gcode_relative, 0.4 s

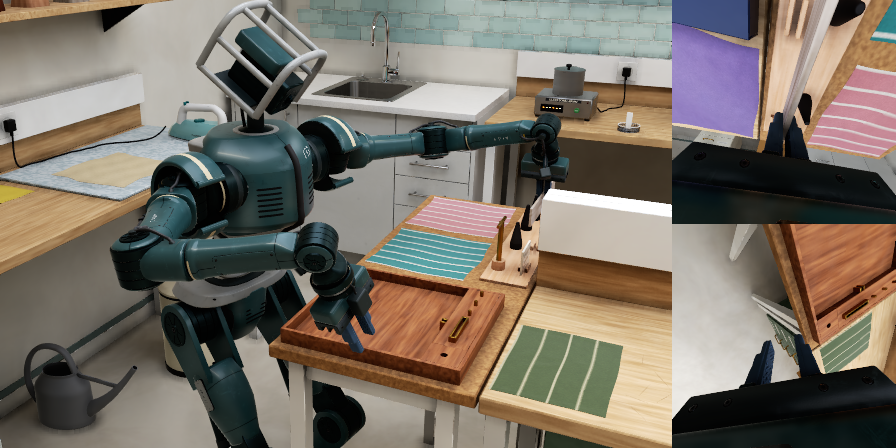R 525 -247 1005, 9 43 -90, -10 90 42, 30. L 426 640 988, -7 27 -96, -97 -23 0, 5. Base. Camera 1212 -1123 1642, -60 71 -36, 76 65 0

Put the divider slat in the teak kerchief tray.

T2 G91 G1 X-33.9 Y-71.8 Z19.5 A0.0 B0.0 C-8.6 S0.0
